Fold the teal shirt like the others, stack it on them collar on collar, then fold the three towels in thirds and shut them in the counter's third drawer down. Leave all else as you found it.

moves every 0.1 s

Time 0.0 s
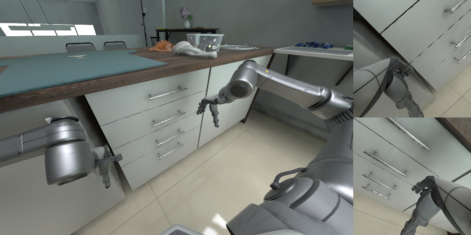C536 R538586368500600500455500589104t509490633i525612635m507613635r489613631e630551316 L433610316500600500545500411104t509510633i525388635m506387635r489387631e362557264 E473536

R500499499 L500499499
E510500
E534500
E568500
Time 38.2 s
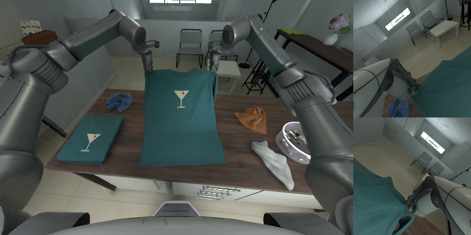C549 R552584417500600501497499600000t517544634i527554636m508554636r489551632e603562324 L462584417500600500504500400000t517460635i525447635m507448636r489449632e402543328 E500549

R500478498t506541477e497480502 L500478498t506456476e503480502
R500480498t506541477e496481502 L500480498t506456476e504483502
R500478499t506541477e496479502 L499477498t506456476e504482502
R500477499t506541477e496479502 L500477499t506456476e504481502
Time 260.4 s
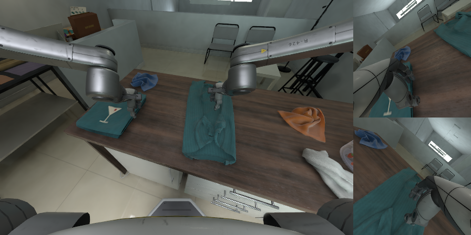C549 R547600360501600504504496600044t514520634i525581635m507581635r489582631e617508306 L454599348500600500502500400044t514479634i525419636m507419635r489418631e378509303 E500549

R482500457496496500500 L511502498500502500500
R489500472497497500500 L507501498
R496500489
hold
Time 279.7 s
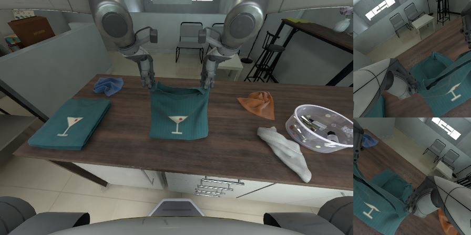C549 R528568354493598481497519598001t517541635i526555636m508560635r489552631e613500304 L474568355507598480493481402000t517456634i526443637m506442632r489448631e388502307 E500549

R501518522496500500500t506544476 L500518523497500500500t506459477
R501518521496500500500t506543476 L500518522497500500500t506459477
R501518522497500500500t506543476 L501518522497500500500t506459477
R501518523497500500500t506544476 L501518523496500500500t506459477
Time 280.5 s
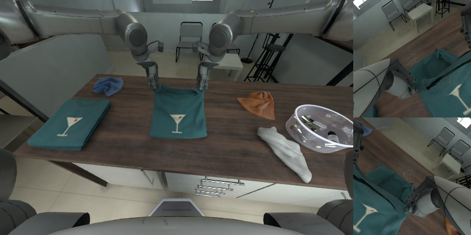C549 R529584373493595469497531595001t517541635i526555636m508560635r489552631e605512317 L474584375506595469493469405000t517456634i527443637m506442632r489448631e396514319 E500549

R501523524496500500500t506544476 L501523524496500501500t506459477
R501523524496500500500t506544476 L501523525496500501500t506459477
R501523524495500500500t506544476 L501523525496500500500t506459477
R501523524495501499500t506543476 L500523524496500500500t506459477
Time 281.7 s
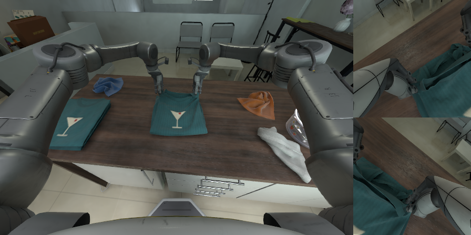C549 R530613402493588452497547588001t517541635i526555636m508560635r489552631e584540333 L475613403504588452493453412000t518456634i527443637m506442632r489448631e420542335 E500549

R501513510t506544476 L500513510t506459477
R500504503500500499500t506544476 Lt506459477
Rt506543476 Lt506459477
Rt506543476 Lt506459477
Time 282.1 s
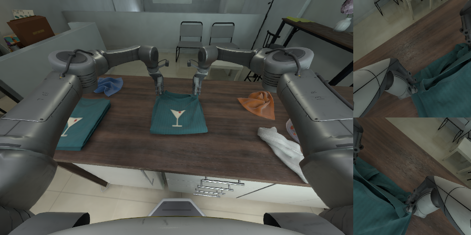C549 R530617404493587451498548587001t517541635i526555636m508560635r489552631e580543334 L475617406505587452493452413000t518456634i527443637m506442632r489448631e424545335 E500549

R500498498501500500500t506544476 L500499499t506459477
R501499499t506544476 Lt506459477
Rt506544476 Lt506459477
Rt506543476 Lt506459477
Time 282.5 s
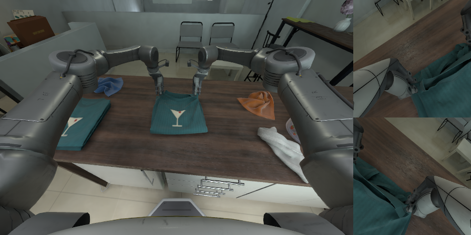C549 R530617404493588452498548588001t517541635i526555636m508560635r489552631e580543334 L475617406505588452493452412000t518456634i527443637m506442632r489448631e424545335 E500549

Rt506543476 Lt506459477
R500499500t506544476 L500499500t506459477
R500502505501500500500t506544476 L500501504501499501500t506459477
R500504508502500500500t506544476 L499504508502499501500t506459477
R501504510503500500500t506543476 L499505510502500500500t506459477
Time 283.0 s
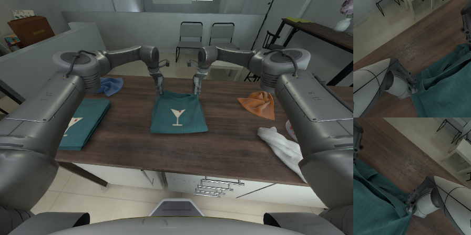C549 R530618407493588453498547588001t517541635i526555636m508560635r489552631e579545334 L475618408504588453494453412000t518456634i527443637m506442632r489448631e426546336 E500549

R500504510503500500500t506543476 L499504510502500500500t506459477
R500504510503500500500t506544476 L499504509503500500500t506459477
R501504508503500500500t506544476 L499504508503500500500t506459477
R500505506503500500500t506544476 L500506506503500500500t506459477
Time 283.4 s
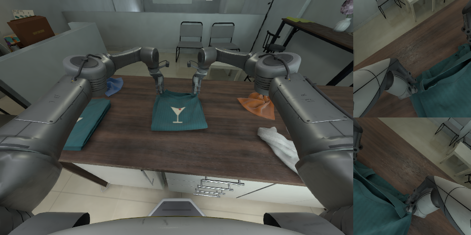C549 R530620412493590457498543590001t517541635i526555636m508560635r489552631e576547335 L475620413505590456494456410000t518456634i527443637m506442632r489448631e430549336 E500549

R500507505t506543476 L500507505t506459477
R500508504502500500500t506543476 L499508504502500500500t506459477
R500507503502500500500t506544476 L500507502502500500500t506459477
R501503501502500500500t506544476 L499503500t506459477
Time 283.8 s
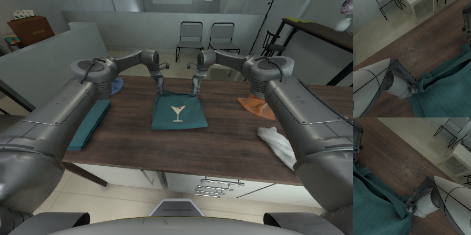C549 R530623414493591459498541591001t517541635i526555636m508560635r489552631e573550335 L475624416505591458494458409000t518456634i527443637m506442632r489448631e433552336 E500549

Rt506544476 Lt506459477
Rt506543476 Lt506459477
R500499498t506543476 Lt506459477
Rt506544476 Lt506459477
Rt506544476 Lt506459477
Rt506544476 Lt506459477
Rt506543476 Lt506459477
Rt506543476 Lt506459477
Rt506544476 Lt506459477
Rt506544476 Lt506459477
Rt506544476 Lt506459477
Rt506543476 Lt506459477
Rt506543476 Lt506459477
Rt506544476 Lt506459477
Rt506544476 Lt506459477
Rt506544476 Lt506459477
Rt506543476 Lt506459477
Rt506543476 Lt506459477
Rt506544476 Lt506459477
Rt506544476 Lt506459477
Rt506544476 Lt506459477
Rt506543476 Lt506459477
Rt506543476 Lt506459477
Rt506544476 Lt506459477
Rt506544476 Lt506459477
Rt506544476 Lt506459477
Rt506543476 Lt506459477
Rt506543476 Lt506459477
Rt506544476 Lt506459477
Rt506544476 Lt506459477
Rt506544476 Lt506459477
Rt506543476 Lt506459477
Rt506543476 Lt506459477
Rt506544476 Lt506459477
Rt506544476 Lt506459477
Rt506544476 Lt506459477
Rt506543476 Lt506459477
Rt506543476 Lt506459477
Rt506544476 Lt506459477
Rt506544476 Lt506459477
Rt506542477i493476488m498488495 Lt505460478i491527487
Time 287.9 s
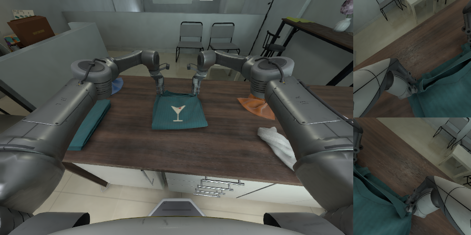C549 R530624415493591460498540592001t517541635i526555636m508560635r489552631e574550335 L475624416505591458494459409000t518456634i527443637m506442632r489448631e433552336 E500549

R500499499501500500500t503529487i496486494m498495497r500506501 L500499499501500500500t503474487i494515493m500500499r500494501
R500499500502500500500t500504496i499506499m499506499r500512501 L500498500503500500500t499499497i498497498m500491502r500488500
R500498501502500500500t498488499i500516500m500513500r500524502 L499498500503500499500t497516500i500485500m500486503r500477502
R500498500502500500500t498485500i499519501m500513501r500518500 L499498500503500499500t497520501i500482500m500486503r500483500
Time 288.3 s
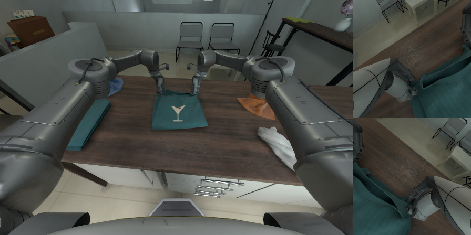C549 R530624416493592462498538592015t516536633i526566636m506569635r489569633e574550335 L475624417505592461494462408014t517462633i526434636m506431635r489430633e431552336 E500549

R499498500502499500500t497484501i499515499m500509501r500509499 L500498500503500500500t497519501i499486499m500492501r500491499
R500498500503499500500t499494500i499505499m500503500r500502499 L500497500503500500500t499507500i499496498m500498500
R500498500503500500500t500499500i500500499 L499497500t500501500i500502499
R500498500t500501500m500499500 L499498500502500499500t500498500
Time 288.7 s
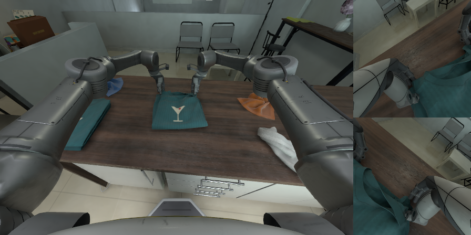C549 R530623416493593465497535594032t515527634i525574635m506574635r489574632e575549335 L475623418505593464493465407032t515474634i525426635m506426635r489426631e430551336 E500549

R500499500501500500500t500502500i500501500r500499500
Rt501507499i500499500r500496500 L500499498501500500500t500496500m500501500r500503500
R500499498t501511498i499496499m500498499 Lt501492498i499502499m500503499r500505500
Rt501509498 Lt501491498i499503499
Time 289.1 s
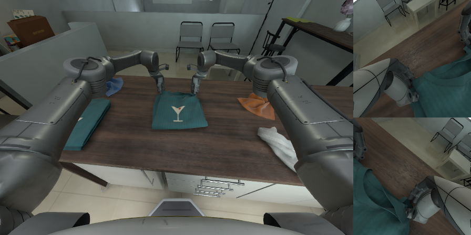C549 R530623417493594465497535594021t516535633i524572635m506573635r489571632e575549335 L475623418506594465493466406024t516468633i525427635m506428635r489430631e429551336 E500549

Rt500504499r500498500 Lt500495499r500503500
Rt499498501i500500501 Lt499501500i500500501
Rt499496502i501502501m500500501 Lt499503501r500501500
Ri501501500r500499500 Lt499503501m500500501r500501500
R500496499501500500500r500499500 L499496499501500500500i500499500
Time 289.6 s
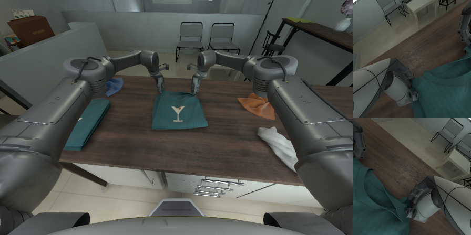C549 R530623417493594465497534594023t516533634i525572635m506572635r489569632e575549335 L475623418506594465493466406023t516468633i524428636m506429635r489432631e429551336 E500549

R501487502505500500500t499495500i500503500m500503500r500503500 L498487502505500500500t499505501i500497500m500496501r500496500
R502478505509500501500t498489500i500508501m500508500r500511500 L498478504509500499500t498510501i500492500m500491500r500488500
R503473506510500501500t498486500i500511501m500511500r500511500 L497474506510500499500t498513500i500490500m500488500r500485500
R504473503510501500500t498489500r500511500 L497474503510500499500
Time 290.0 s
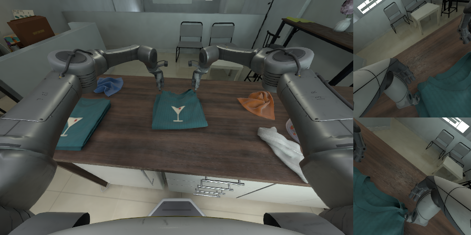C549 R531615420493597477497523597043t514522634i525581636m506581635r489579632e580543334 L474615421506597477493477403044t514479634i524419636m506419635r489419631e423545335 E500549

R505475492510500500500 L495474493510499500500r500494500
R506475481510499501500e528471489 L492475480509499500500r500498500
R508475474509499501500 L491474473509499499500e469468487
R508474473508500500500 L491474472509500499500
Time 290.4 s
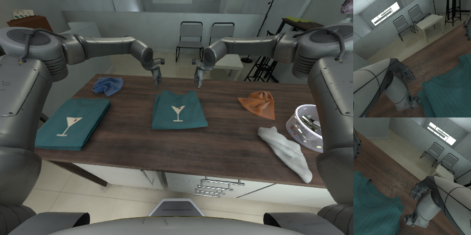C549 R534605413492599491496508600049t513518634i525583636m506584635r489584632e592530328 L471605414507599491494492401049t513482634i524417636m506416635r489416631e411532330 E500549

R507475475508500500500 L492475473508500499500
R506479474507499500500 L492479473507499499500
R505488469504499500500 L494488467504499500500
R503496463501500499500 L497496461501499502500
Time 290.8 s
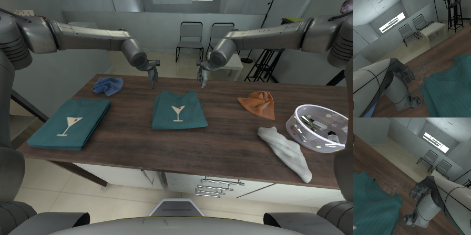C549 R536598404492600500496499600049t513518634i525583636m506584635r489584632e602518321 L468598404508600501495501400049t513482634i524417636m506416635r489416631e400520323 E500549

R502501459500501498500 L498501458499498502500
R501502459 L498501458499498502500
R501501459499500498500 L497501457499499502500
R502501459 L497502457499499502500e493488491
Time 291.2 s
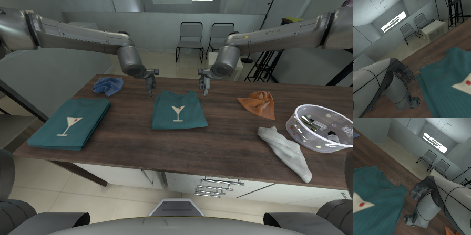C549 R537598385494600501496498600049t513518634i525583636m506584635r489584632e607513316 L467598385506600501497501400049t513482634i524417636m506416635r489416631e394514318 E500549

R502502459499500498500 L497502458499498502500
R502502459499501498500e505490492 L498501458499498502500
R502501459499501498500 L498502458499499502500
R501501459499500497500 L497502457499499503500
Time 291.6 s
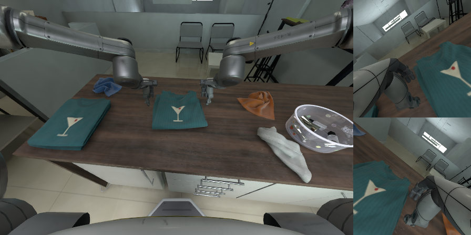C549 R538599368496600501497499600049t513518634i525583636m506584635r489584632e611508311 L466600367504600501499501400049t513482634i524417636m506416635r489416631e391509314 E500549

R501502459 L497502457499498503500
R502502460499500498500 L498501458499498502500
R502501460499501498500 L498501458499498502500e500494497
R501501463499501498500 L498501462e502494498
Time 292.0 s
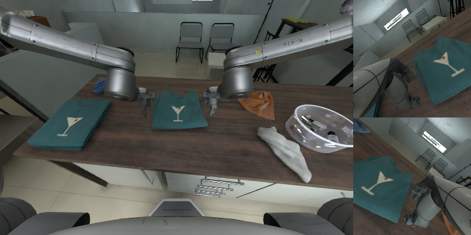C549 R539600352499600501498499600049t513518634i525583636m506584635r489584632e614506308 L464600350501600501502501400049t513482634i524417636m506416635r489416631e389507311 E500549

R500500477 L498501477
R500500492
L500500499499500501500
hold
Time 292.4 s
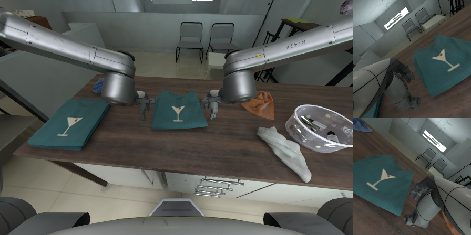C549 R539601348500600500498500600049t513518634i525583636m506584635r489584632e614506308 L464601346500600500502500400049t513482634i524417636m506416635r489416631e390506311 E500549

hold
hold
hold
R499499499
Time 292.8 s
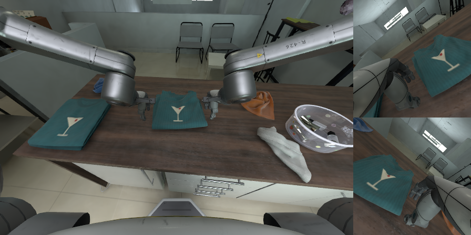C549 R539601348500600500498500600049t513518634i525583636m506584635r489584632e614506308 L464601346500600500502500400049t513482634i524417636m506416635r489416631e390506311 E500549

R499499500
hold
hold
R500501499t500501500m500499500 L501501499
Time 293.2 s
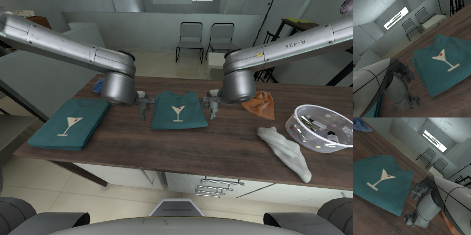C549 R539601348500600500498500600049t513518634i525583636m506584635r489584632e613506308 L464601346500600500502500400049t513482634i524417636m506416635r489416631e390506311 E500549

R498511501500499500500t500498500i500503500m500502500r500503500 L507511500t500503500i500497500m500497500r500497500
R495522504500498501500e492513513 L513522502500500499500
R495528506500497501500 L517528503m500498500r500498500
R494528505500497502500m500501500 L517528503500500499500
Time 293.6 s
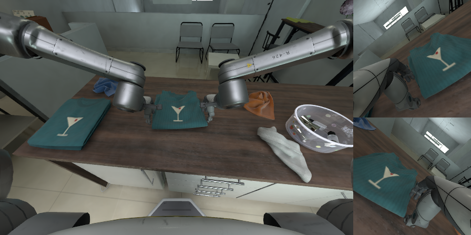C549 R537610350499600500495500600053t513516634i525586636m506586635r489586632e611510312 L469610347501600500502500400054t513484634i524414635m506414635r489413631e395511317 E500549

R495528504500497502500t500499500 L517528502500500498500
R495527503501497501500 L515527501
R496525502 L509525500
R498523500 L503523499
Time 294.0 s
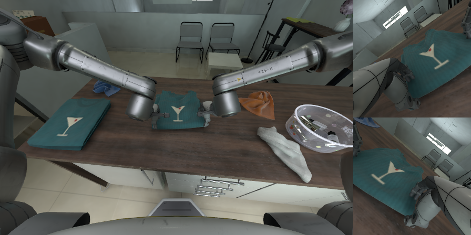C549 R535621352497600500491500600054t513516634i525586636m506586635r489587632e609519317 L474621348503600500502499400054t513485634i524414635m506414635r489413631e402520325 E500549

R500522499 L500523498e507517508
R500521498 L500521499
R500513499 L500513499
Li501499500
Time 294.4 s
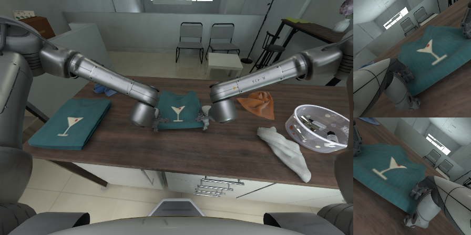C548 R535627353497600502492498600054t513516634i525586635m506586635r489587632e608525321 L475627349503600501503501400054t513485634i524415635m506414635r489413631e404526328 E500549

Rm500501501 Li501498500
R500505499498500500500m500501501
hold
Ri500501500 Li501498501m501499502
Rt500502500i500499500m500500501r500498500 Lt500498501i501500501m501500502r500502500
Rt501505500i500495500m500496501r500495500 Lt501495501i500504501m500504501r500505500
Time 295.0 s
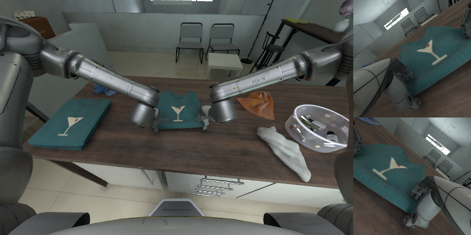C548 R535627353497600502492498600053t513516634i525585635m506585635r489586632e608525321 L475627349503600502503502400053t513484634i525415635m506415635r489414631e404526328 E500549

Rr500495500 Lt501495500i500505500
Rt501505500i500495500m500496500r500495500 Lt501495500i500505500m500505501r500505500
Rt501504500i500495500m500496500r500494500 Lt501496500i500505500r500505500
Rt501504500m500496500r500494500 Lt501496500m500504500r500505500
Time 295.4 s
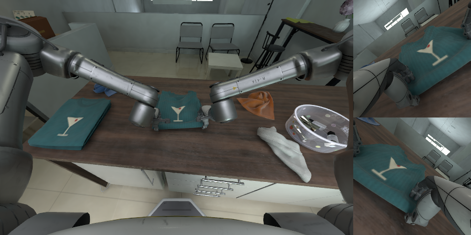C549 R535627353497600502492498600044t514522634i525582635m506582635r489578632e608525320 L475627349503600502503502400043t514478634i524419636m506418635r489421631e404526328 E500549

Rt501503500i500495500r500494500 Lt501496500i501505500m500499500r500505500
Rt501503500m500496501r500494500 Lt501496500i501506500r500505500
Rt501503500i500495500r500494500 Lt501496500i500502500r500505500
Rt501504500m500496500r500494500 Lt501496500i500501500r500505500
